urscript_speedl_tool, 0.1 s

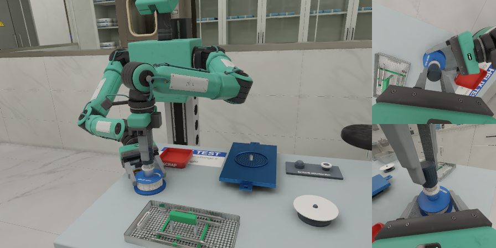R -127 388 671, 40 37 -84, -90 -1 -43, 77. L -122 312 667, 0 100 0, 16 0 99, 32. Base. Camera 419, -2 33 94, 100 5 0

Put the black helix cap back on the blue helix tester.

speedl(in_tool([0.000, 0.000, 0.000, 0.00, 0.00, 0.00]), a=5) # right
rq_move(100) # right
speedl(in_tool([0.004, -0.003, 0.023, 0.00, 0.00, 0.00]), a=5) # left
rq_move(191) # left
set_base([0.000, 0.000, 0.00])
